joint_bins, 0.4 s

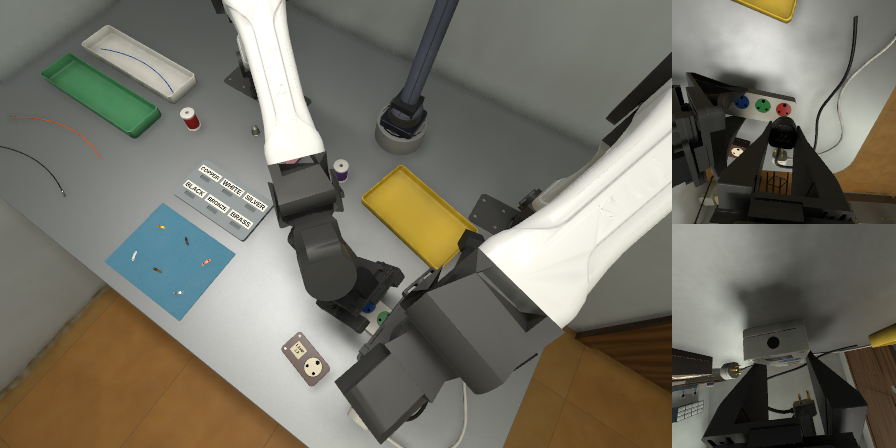R joints 51 31 97 11 67 -25, 342 128 19, 7 72 -70, -100 10 0, 49. L joints 17 13 96 70 90 11, 336 206 98, 2 -1 -100, 11 99 -1, 31. Camera 453 147 586, -33 -22 -92, -56 83 1

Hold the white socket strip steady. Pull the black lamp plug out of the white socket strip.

128 128 129 125 128 129 134 128 133 118 137 128 128 72
